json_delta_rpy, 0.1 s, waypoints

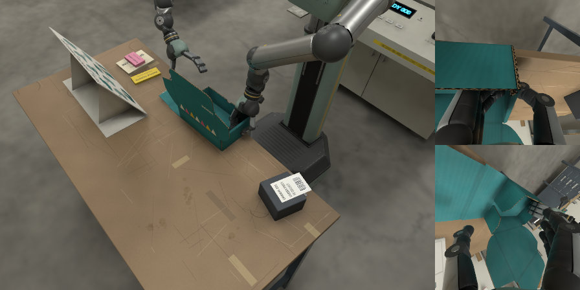R 549 -186 122, 8 75 -66, -69 52 51, 121, tips 0 -72 145, 23 68 147, 0 67 147, -23 67 147. L 526 117 38, 37 10 -92, -9 99 7, 5, tips 0 13 144, 23 -10 145, 0 -10 145, -23 -9 147. Base. Camera 1143 722 1053, -39 -47 -79, -78 63 1

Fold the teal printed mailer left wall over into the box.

{"right": {"position": {"x": -1.5, "y": 12.0, "z": 5.4}, "rotation": {"roll": -3.7, "pitch": 9.2, "yaw": -10.4}, "grip": 0.87, "thumb": {"thumb_x": 0.0, "thumb_y": 3.9, "thumb_z": 0.0}, "index": {"index_x": 0.0, "index_y": -9.5, "index_z": 0.0}, "middle": {"middle_x": 0.0, "middle_y": -9.9, "middle_z": 0.0}, "ring": {"ring_x": 0.0, "ring_y": -9.4, "ring_z": 0.0}}, "left": {"position": {"x": 0.8, "y": 0.1, "z": -0.2}, "rotation": {"roll": 0.1, "pitch": 0.5, "yaw": 0.0}, "grip": 0.00, "thumb": {"thumb_x": 0.0, "thumb_y": -12.3, "thumb_z": -5.2}, "index": {"index_x": 0.0, "index_y": 5.0, "index_z": -2.0}, "middle": {"middle_x": 0.0, "middle_y": 6.8, "middle_z": -3.1}, "ring": {"ring_x": 0.0, "ring_y": 9.7, "ring_z": -4.0}}, "base": {"forward": -0.7, "left": -0.5, "turn_left": 0.0}}
